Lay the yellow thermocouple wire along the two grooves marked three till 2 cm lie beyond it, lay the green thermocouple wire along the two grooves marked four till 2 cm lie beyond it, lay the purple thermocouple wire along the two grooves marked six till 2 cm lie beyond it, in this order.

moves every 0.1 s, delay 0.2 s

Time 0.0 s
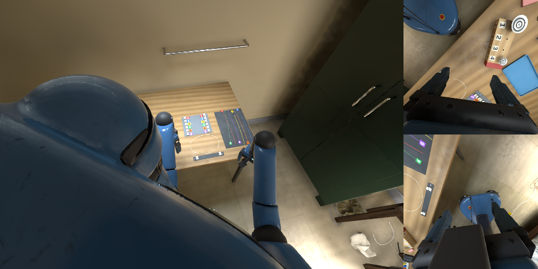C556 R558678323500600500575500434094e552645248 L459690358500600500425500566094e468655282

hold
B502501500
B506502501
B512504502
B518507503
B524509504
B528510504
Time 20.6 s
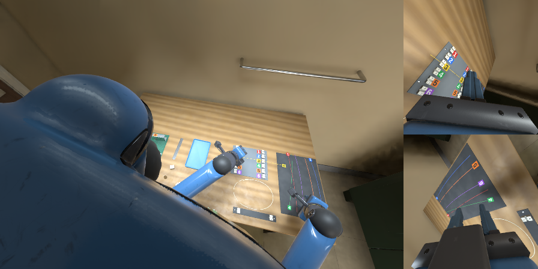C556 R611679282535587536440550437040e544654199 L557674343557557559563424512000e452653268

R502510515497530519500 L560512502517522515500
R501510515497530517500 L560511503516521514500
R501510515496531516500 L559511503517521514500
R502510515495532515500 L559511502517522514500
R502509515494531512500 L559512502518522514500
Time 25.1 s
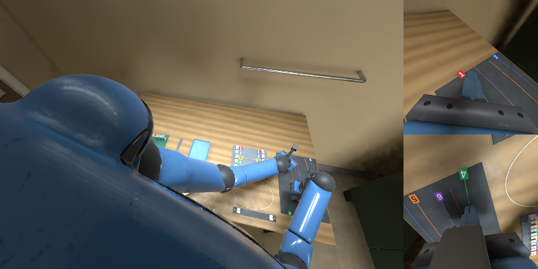C556 R611702291500600499408500538001e565651227 L629700346568557545555500417000e518638295

R486499463499502501500
R486499464
R487499466499501500500
R489499474
R493499482499500500500
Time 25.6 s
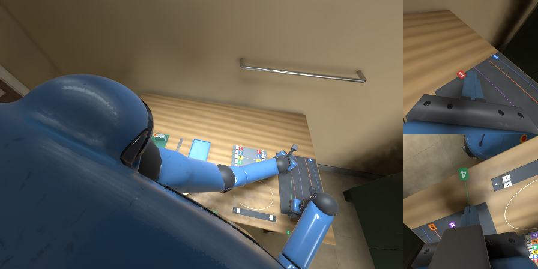C556 R604701271499600499409500540001e554655211 L629700346568557545555500417000e518638295

R497500491
hold
R500500500
hold
hold
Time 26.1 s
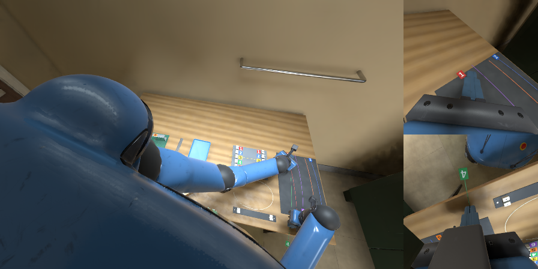C556 R600701263499600498409500541001e548655205 L629700346568557545555500417000e518638295

hold
hold
hold
hold
hold
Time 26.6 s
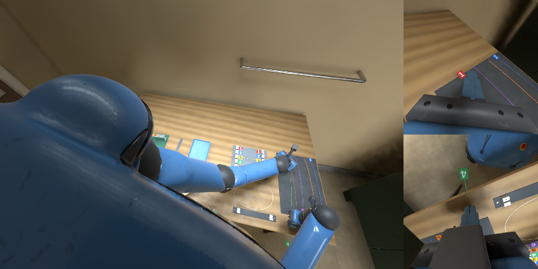C556 R600701263499600498409500541001e548655205 L629700346568557545555500417000e518638295

hold
hold
hold
R500497500e500497500 L500497500e500497500
R500489500e500489500 L500490500e500490500
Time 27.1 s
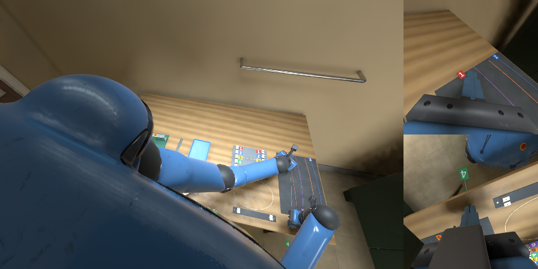C556 R600701263499600498409500541001e548655205 L629700346568557545555500417000e518638295

R500481500e500482500 L500481500e499483500
R499476500e500479501 L500475500e498481500
R499475500e501480501 L499474500e497482499
R500478500e501480501 L499477500e498481500
R500483500e500480500 L500483500e501479501
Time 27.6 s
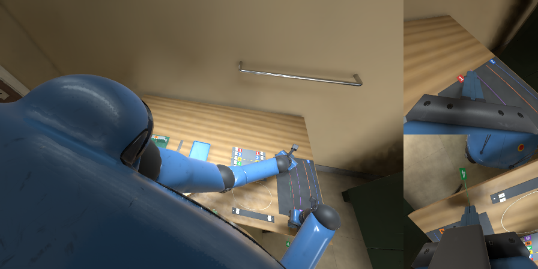C556 R600700263499600497409500541001e548655205 L629699346568557545555500417000e518638294

R500490500e499483499 L500491500e503481501
hold
hold
hold
hold
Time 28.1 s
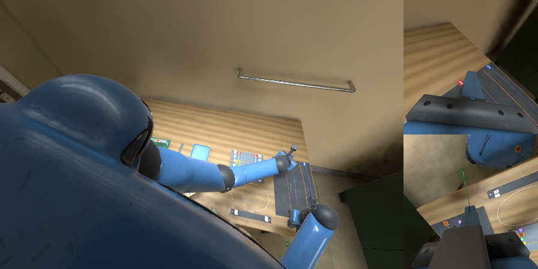C556 R600701263499600498409500541001e548655205 L629700346568558545555500417000e518638295

hold
hold
hold
hold
L491498499498498499500
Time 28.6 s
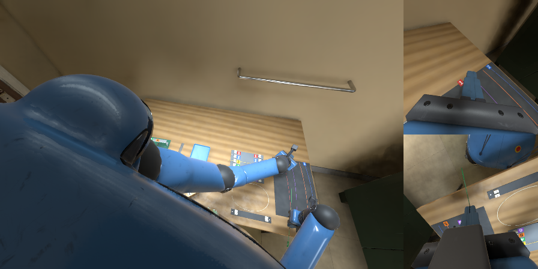C556 R600701263499600498409500541001e548655205 L629700346568557545555500417000e518638295

R500499500501500500500 L479496499497496498500
R500494501504500498500 L465495499496494497500
R500490504508499496500 L454492498495492496500
R499490513508492497500 L444490497495491496500
R499493523506484498500 L439489498496491497500
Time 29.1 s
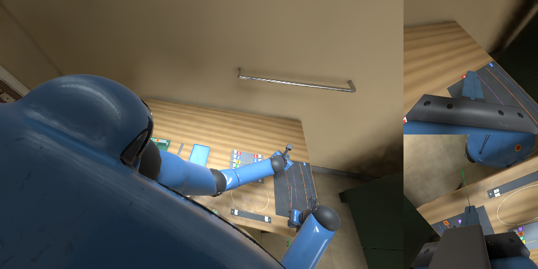C556 R600700263500600500409500541001e547655204 L620699346567558547560495420000e508644292

R498498532503477499500 L438490498497492498500
R497502537501472500500 L438490499498492498500
R497502539500470500500 L437490499498492498500
R497502539500471500500 L437490498498493498500
R497502538500471500500 L437489497499493498500
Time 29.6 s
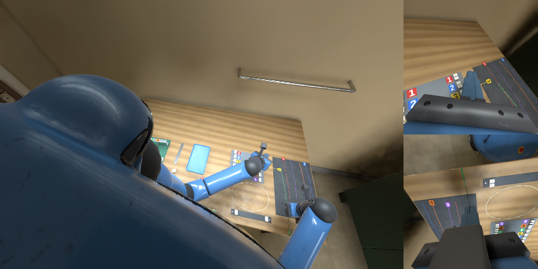C556 R600697277501600510400500508001e551655209 L588693344562558552571486431000e478654282

R497502538500471500500 L436489497499492498500
R497501539500471500500 L436490498497491497500
R497501539500470500500 L437490498495489495500
R497502538500470500500 L439490498494487492500
R497502538501471500500 L441491498492486490500
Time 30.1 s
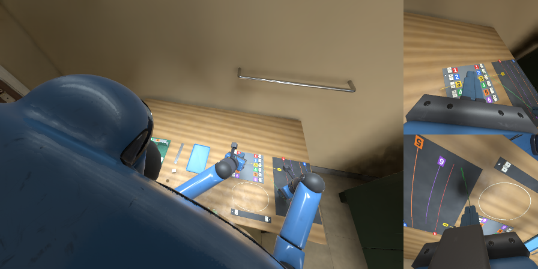C556 R598699298496600508411500454001e561652225 L553687343557558558579480442000e451653267

R497502538501471500500 L449492498491485489500
R498502538500471500500 L458493498492486489500
R498501536500473500500 L470495499494489492500
R498501532500475500500 L480497500495493495500
R499503524501481500500 L490498501498497497500
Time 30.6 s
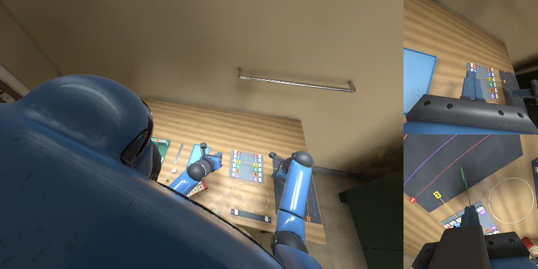C556 R597700319492600504450500413001e567644245 L524682341552557563585458468000e439644246

R499504516501487500500 L497500500
R499507508500493500500 L500500500500499500500
R500509504
R500507500
hold
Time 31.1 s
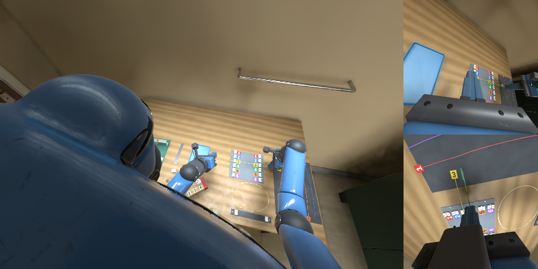C556 R596703331491600501480499402001e570637257 L518681341551557564584452476000e439642240

hold
hold
hold
hold
hold
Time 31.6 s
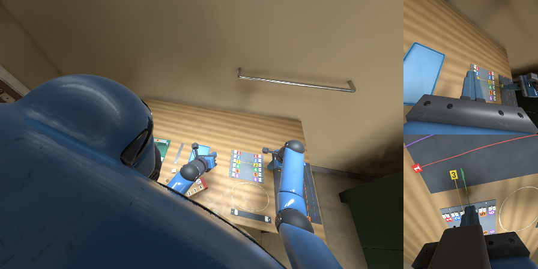C556 R596705331491600501480500402001e570636257 L518681341551557564585452476000e439642240

hold
hold
hold
R499508501501499500500
R498517501
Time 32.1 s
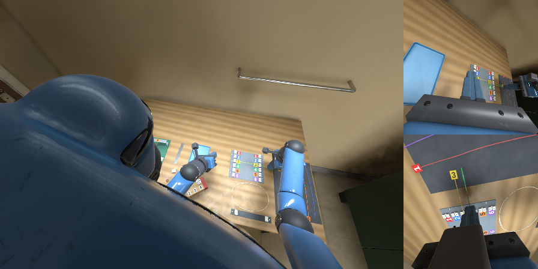C556 R596705331491600501480500402001e570636257 L518681341551557564584452476000e439642240

R498519501500499500500
R498517501500499499500
R499514500
R499511499500500497500
R500508499500501495500 L500500499
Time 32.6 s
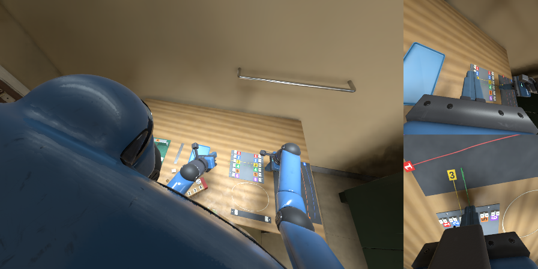C556 R595712331492600502481500402001e570635258 L518681341551557565585452476000e439642240

R499506498499501494500
R500503498499501496500
hold
hold
hold
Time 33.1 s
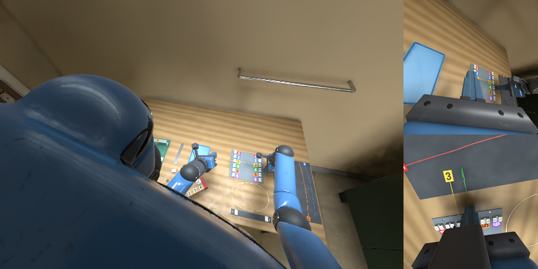C556 R595717331499600501480500402001e569636258 L518681341551557565584452476000e439642241

hold
hold
hold
hold
hold
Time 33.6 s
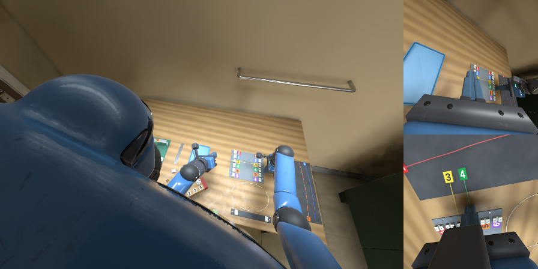C556 R595717331499600501480500402001e569636258 L518681341551557564585452476000e439642240

hold
R500500500500500500515
hold
hold
hold
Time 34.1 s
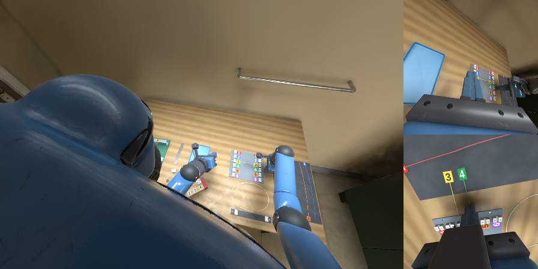C556 R595717331499600501480500402001e569636258 L518681341551557564585452476000e439642240

hold
hold
hold
hold
hold
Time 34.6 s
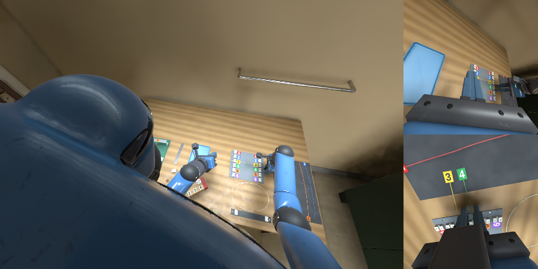C556 R595717331499600501480500402015e569636258 L518681341551557564584452476000e439642240

hold
R500490500500500500524
R501480498500502500500
R506479492500509500500
R513483484499519500500
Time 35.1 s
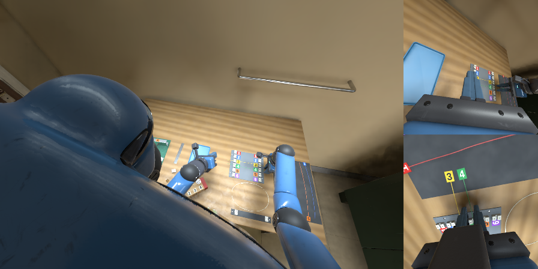C556 R595714331499600501480500402015e568636258 L518681341551557564585452476000e439642240

R520489478499528500500
R524496474499533500500
R526498472499536500500
R525498471500536500500
R525498472500536499500
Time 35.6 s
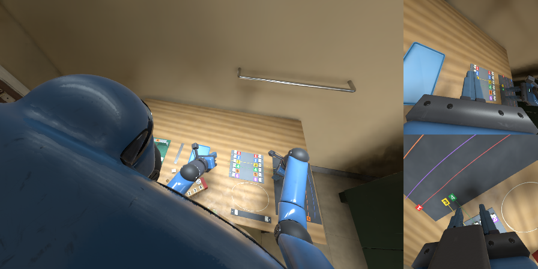C556 R604707320499600500438500422039e570641250 L518681341551557564584452476000e439642241

R525498472499536499500
R525498473499536500500
R524498473499536500500
R523498474500534500500
R521498476500531500500
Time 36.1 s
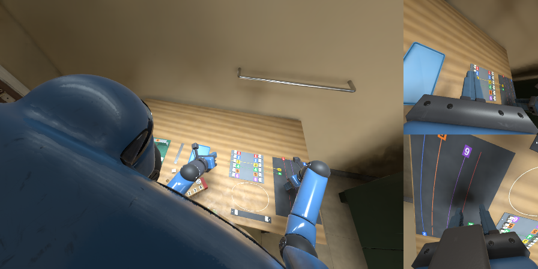C556 R618706305499600500402499479039e572645240 L518681341551557564584452476000e439642241

R516499481499525500500
R511502487499518499500
R507507493500510499500
R503510497
hold
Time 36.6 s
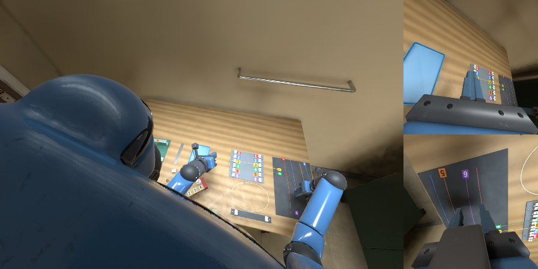C556 R627706295500600500404500527039e574646235 L518681341551557565584452476000e439642241

R500502500
hold
hold
hold
R500505501500500500469
R500510501
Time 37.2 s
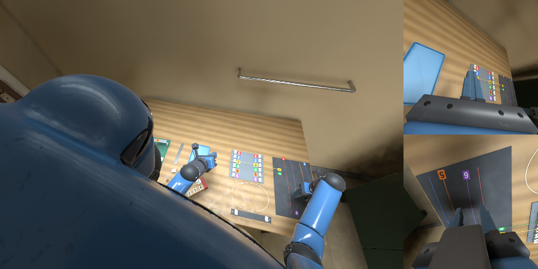C556 R628709294500600500404500527039e574647235 L518681341551557565584452476000e439642241

R500511501
R500509501
R500508501500499500500
R500508500
R500508500
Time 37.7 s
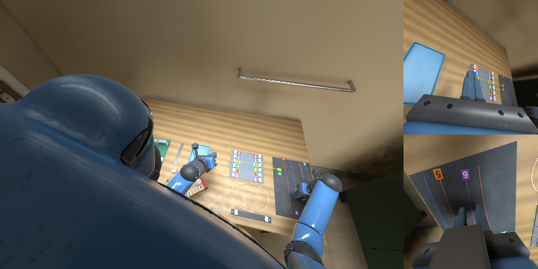C556 R628714295500600500404500527017e575646235 L518681341551557564585452476000e439642240

R500508500
R500506500
R500504500
hold
hold
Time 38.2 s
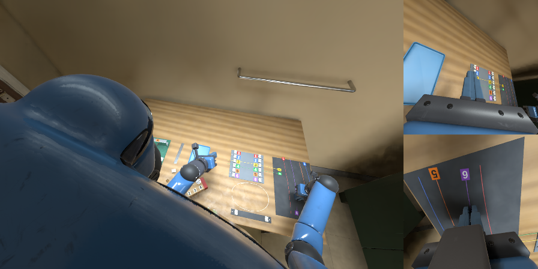C556 R628718295500600500404500527007e576646236 L518681341551557564585452476000e439642240

R500500500
hold
R500500500500500500497
hold
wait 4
R500490500502500500500
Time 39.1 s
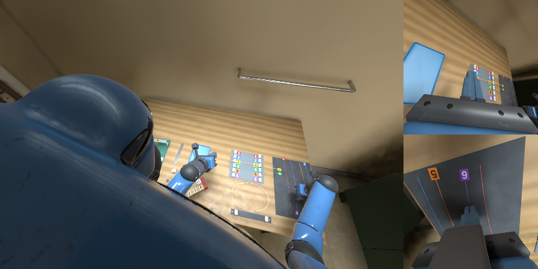C556 R628718295500600500404500527001e576646236 L518681341551557565584452476000e439642241

R500479500503500499500
R500470500504500499500
R499465501505500499500
R497466503505497499500
R493470506504492499500
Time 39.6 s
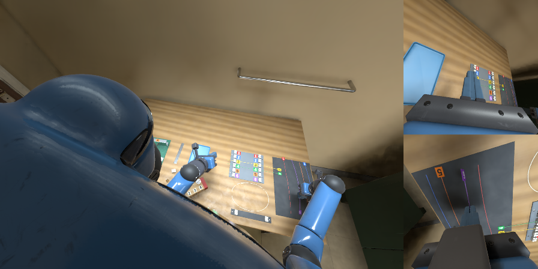C556 R628708295501600505404500527001e574647233 L518681341551557564584452476000e439642240

R486482510502482499500
R481494512501473500500
R477500513500469501500
R476502514499468500500
R476503514499468500500
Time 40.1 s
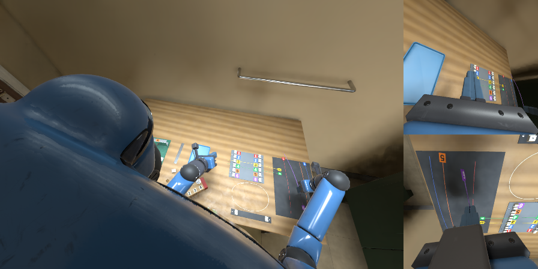C556 R621697300500599511400500495001e571648232 L518681341551557565584452476000e439642240

R476503514500469500500
R476503514500469500500
R476503514500468500500
R476502513500468500500
R476502513500468500500
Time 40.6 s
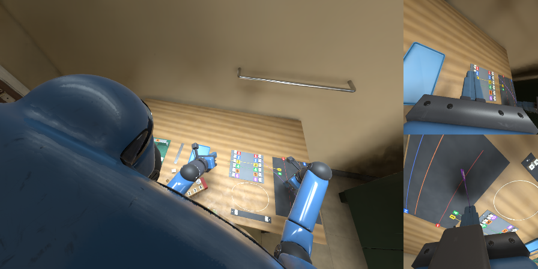C556 R607699307495600507421500439001e568648235 L518681341551557565585452476000e439642241

R476503513500469500500
R478503513500471500500
R482503510500476500500
R488504507500482500500
R493507504500490500500
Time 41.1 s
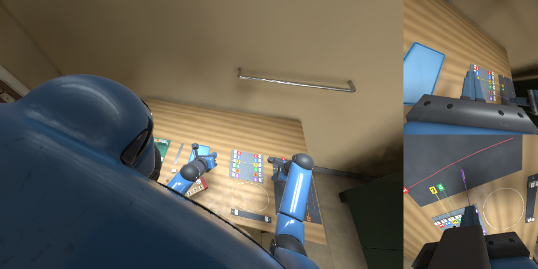C556 R595701314492600503467500405001e566647240 L518681341551557565585452476000e439642240

R497510502
R499507500
hold
R500500500
hold
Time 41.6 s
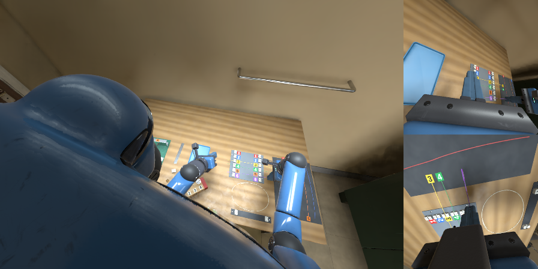C556 R592704316492600502480500402001e565646242 L518681341551557564585452476000e439642240

hold
hold
R500509499500500502500
R500519499500500503500
R500521499501501503500
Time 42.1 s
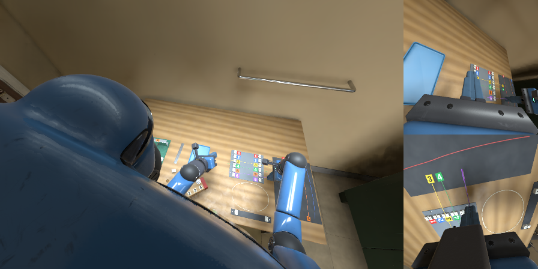C556 R592705316491600502480500402001e565646242 L518681341551557564584452476000e439642240

R500518499
R500515499500500499500
R500511500499499497500
R500507501499499493500
R501504502499499491500
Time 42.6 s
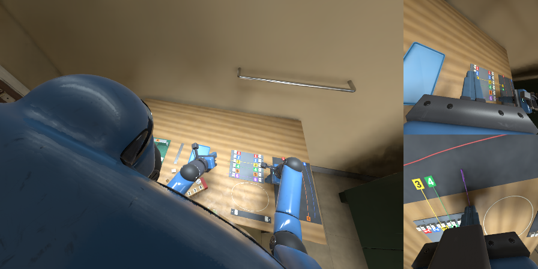C556 R592715316489599502479500402001e566646242 L518681341551557564585452476000e439642240

R500502501499499494500
hold
R500500500500500499500
hold
hold
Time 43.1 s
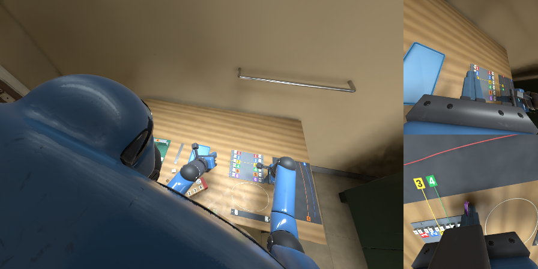C556 R592717316499600500480500402001e564646242 L518681341551557564584452476000e439642240

hold
hold
hold
hold
hold
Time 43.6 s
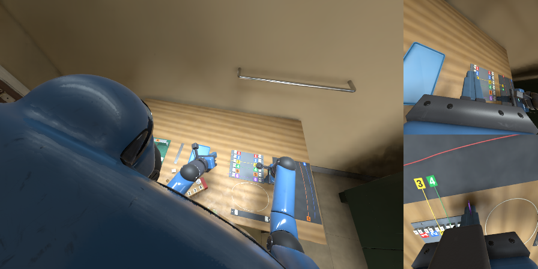C556 R592717316499600500480500402001e564646242 L518681341551557564584452476000e439642240

hold
hold
R500500500500500500515
hold
hold
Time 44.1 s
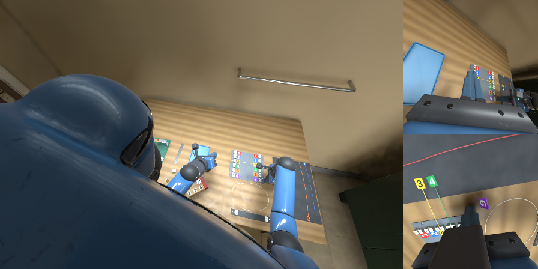C556 R592717316499600500480500402001e564646242 L518681341551557564584452476000e439642240

hold
hold
hold
hold
hold
